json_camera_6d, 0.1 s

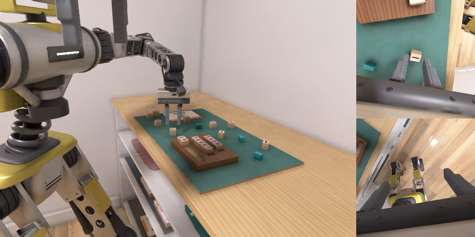R -110 -117 340, -2 94 33, -26 32 -91, 110. L -18 11 879, -2 94 33, -100 1 -8, 30. Base. Camera 365, 2 -94 -33
{"right": {"position": [-0.110, -0.117, 0.340], "rotation": [0.966, 0.101, -0.237, -0.257, 0.319, -0.912], "gripper": 0.110}, "left": {"position": [-0.018, 0.011, 0.879], "rotation": [0.079, 0.330, -0.941, -0.997, 0.009, -0.080], "gripper": 0.030}, "base": [0.000, 0.000, 0.000]}

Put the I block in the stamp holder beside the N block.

{"right": {"position": [-0.110, -0.117, 0.340], "rotation": [0.966, 0.101, -0.237, -0.257, 0.319, -0.912], "gripper": 0.110}, "left": {"position": [-0.018, 0.015, 0.880], "rotation": [0.081, 0.332, -0.940, -0.997, 0.010, -0.082], "gripper": 0.030}, "base": [0.000, 0.000, 0.000]}
